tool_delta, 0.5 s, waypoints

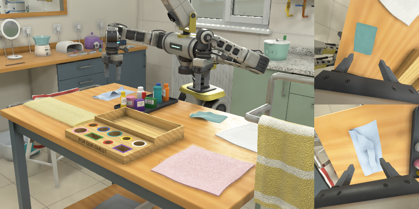R -230 455 1877, -2 100 2, 76 3 -65, 75. L 198 407 1531, -1 100 0, -53 0 -84, 75. Base. Camera 553, 0 31 95, 100 -1 0

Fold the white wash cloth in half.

R493546572497500500500 L500500500 B500500500
